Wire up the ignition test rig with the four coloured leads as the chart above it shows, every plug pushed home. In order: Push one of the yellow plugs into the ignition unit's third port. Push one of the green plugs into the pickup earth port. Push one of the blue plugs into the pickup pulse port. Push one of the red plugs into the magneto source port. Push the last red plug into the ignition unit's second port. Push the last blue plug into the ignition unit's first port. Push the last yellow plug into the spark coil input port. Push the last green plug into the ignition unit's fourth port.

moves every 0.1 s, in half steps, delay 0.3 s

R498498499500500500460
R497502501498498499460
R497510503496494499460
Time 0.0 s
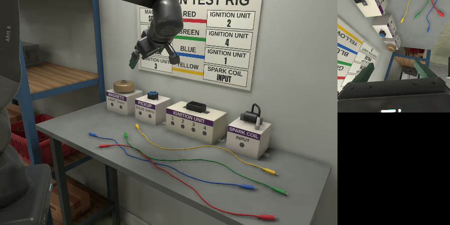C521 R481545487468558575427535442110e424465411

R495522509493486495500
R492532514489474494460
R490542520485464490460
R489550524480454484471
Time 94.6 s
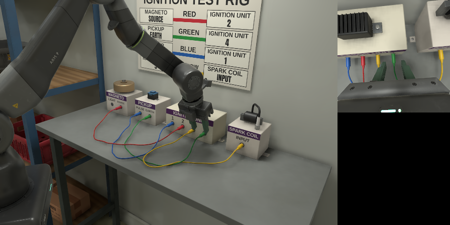C521 R530608481525591533580500440041e455490438

R453444437
R457450443
R467464458
R478476473
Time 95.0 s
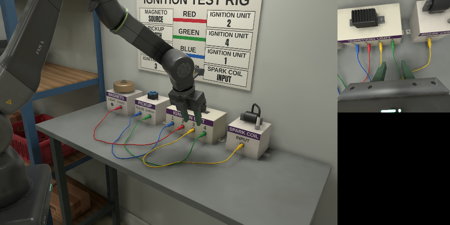C521 R522595469525591533580500440041e445478428

R488488487
hold
hold
R500500500
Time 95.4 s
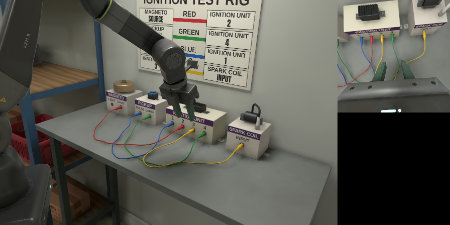C521 R516588461525591533580500440041e436472420

hold
hold
hold
hold
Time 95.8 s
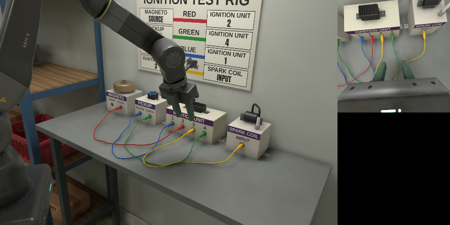C521 R516588461525591533580500440041e436471420

hold
hold
hold
hold
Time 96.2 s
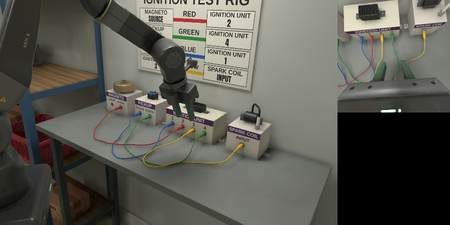C521 R516588461525591533580500440041e436471420

hold
hold
hold
hold
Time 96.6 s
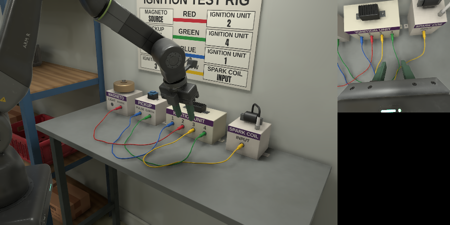C521 R516588461525591533580500440041e436471420

done
